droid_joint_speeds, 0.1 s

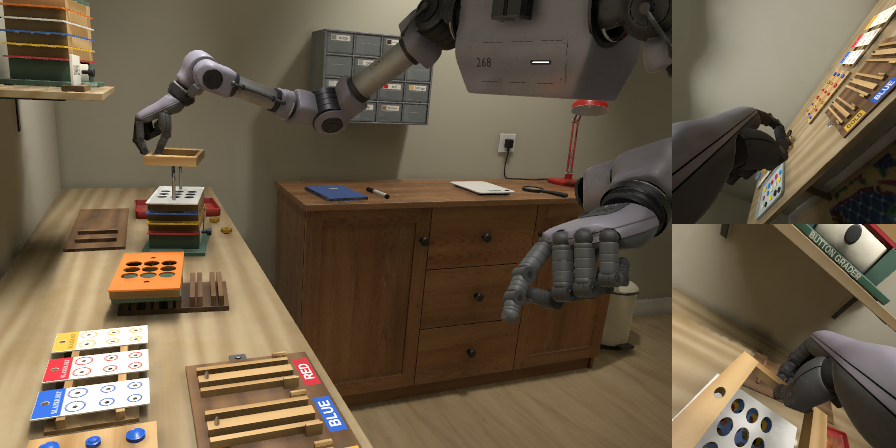R joints 20 47 86 33 -71 22, 544 -603 220, 2 1 -100, 91 -42 1, 1, tips 15 40 124, 21 57 125, 5 56 125, -12 43 56, -28 40 51. L joints -15 27 124 2 -48 3, 472 388 185, 43 30 -85, -90 25 -36, 0, tips 32 -78 94, 26 -110 121, 5 -40 64, -11 -38 59, -27 -36 54. Torso joints 579. Base. Camera 927 622 396, -58 -77 -26, -81 59 5

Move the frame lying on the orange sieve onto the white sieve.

[-0.01, -0.01, -0.03, -0.01, 0.03, -0.01, 1.00, 0.000, 0.000, 0.000, 0.000, 0.000, 0.000, 0.000, 0.000, 0.000, 0.000, 0.000, 0.000, 0.000, 0.000, 0.000, 0.00, 0.00, 0.00, 0.00, 0.00, 0.00, 1.00, 0.000, 0.000, 0.000, 0.000, 0.000, 0.000, 0.000, 0.000, 0.000, 0.000, 0.000, 0.000, 0.000, 0.000, 0.000, 0.000, 0.000, 0.000, 0.00]
